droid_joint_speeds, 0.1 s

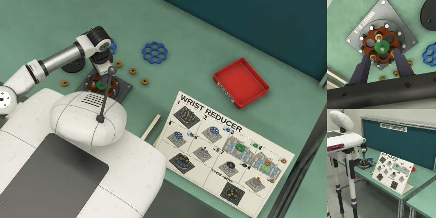R joints -102 104 76 126 71 93 5, 537 224 124, 0 0 -100, 51 86 0, 47. Torso joints 594. Base. Camera -302 -385 1791, 44 18 -88, 50 -86 7

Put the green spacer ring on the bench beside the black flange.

[0.00, -0.07, 0.12, 0.06, 0.12, -0.07, -0.02, 0.57, -0.001, 0.000, 0.000, 0.00]
